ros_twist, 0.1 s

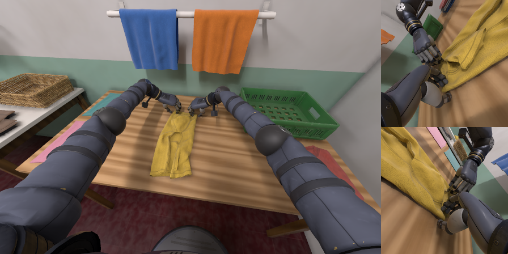R 720 59 18, 28 10 -96, 7 99 12, 25, tips 15 27 124, 21 66 125, 4 67 125, -12 68 122, -28 69 109. L 734 199 18, 27 -10 -96, -1 99 -11, 25, tips 15 -27 124, 21 -67 125, 4 -67 125, -12 -67 121, -28 -69 109. Base. Head 8 45. Camera 131 10 504, 70 10 -71, 14 -99 0

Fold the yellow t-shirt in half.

right_twist: {linear: {x: -0.005, y: 0.002, z: 0.002}, angular: {x: 0.00, y: 0.00, z: 0.00}}
right_gripper: {position: 0.025}
right_thumb: {thumb_x: 0.000, thumb_y: 0.000, thumb_z: 0.000}
right_index: {index_x: 0.000, index_y: 0.000, index_z: 0.000}
right_middle: {middle_x: 0.000, middle_y: 0.000, middle_z: 0.000}
right_ring: {ring_x: 0.000, ring_y: 0.000, ring_z: 0.000}
right_little: {little_x: 0.000, little_y: 0.000, little_z: 0.000}
left_twist: {linear: {x: -0.011, y: -0.003, z: -0.004}, angular: {x: 0.05, y: -0.24, z: 0.07}}
left_gripper: {position: 0.025}
left_thumb: {thumb_x: 0.000, thumb_y: 0.000, thumb_z: 0.000}
left_index: {index_x: 0.000, index_y: 0.000, index_z: 0.000}
left_middle: {middle_x: 0.000, middle_y: 0.000, middle_z: 0.000}
left_ring: {ring_x: 0.000, ring_y: 0.000, ring_z: 0.000}
left_little: {little_x: 0.000, little_y: 0.000, little_z: 0.000}
cmd_vel: {linear: {x: 0.000, y: 0.000}, angular: {z: 0.00}}
head: {pan: 0.00, tilt: 0.00}
